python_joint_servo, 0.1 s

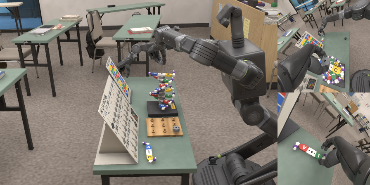R joints 100 44 -106 38 112 -44 -15, 711 -468 54, 0 0 -100, 100 7 0, 38, tips 15 20 125, 24 73 125, 6 73 125, -10 40 66, -21 39 60. L joints 134 28 -103 95 130 -53 12, 463 -30 305, -25 -18 -95, -58 81 0, 27, tips 14 -24 124, 24 -66 126, 6 -66 125, -10 -43 56, -22 -42 51. Torso joints 174. Base. Camera 553 1537 821, 2 -91 -41, -100 -1 -3
right.servo_j([1.750, 0.762, -1.856, 0.666, 1.958, -0.765, -0.268])
right.gripper.move(0.038)
right.move_thumb(0.015, 0.020, 0.125)
right.move_index(0.024, 0.073, 0.125)
right.move_middle(0.006, 0.073, 0.125)
right.move_ring(-0.010, 0.040, 0.066)
right.move_little(-0.021, 0.039, 0.060)
left.servo_j([2.344, 0.496, -1.796, 1.656, 2.276, -0.918, 0.202])
left.gripper.move(0.027)
left.move_thumb(0.014, -0.024, 0.124)
left.move_index(0.024, -0.066, 0.126)
left.move_middle(0.006, -0.066, 0.125)
left.move_ring(-0.010, -0.043, 0.056)
left.move_little(-0.022, -0.042, 0.051)
torso.move(0.174)
base.move(0.000, 0.000, 0.000)

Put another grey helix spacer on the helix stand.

right.move_thumb(0.015, 0.021, 0.125)
right.move_index(0.024, 0.074, 0.125)
right.move_little(-0.022, 0.039, 0.059)
left.servo_j([2.344, 0.497, -1.806, 1.663, 2.276, -0.907, 0.200])
left.gripper.move(0.012)
left.move_thumb(0.016, -0.040, 0.120)
left.move_index(0.022, -0.056, 0.123)
left.move_middle(0.006, -0.059, 0.123)
left.move_ring(-0.011, -0.044, 0.055)
left.move_little(-0.022, -0.042, 0.050)
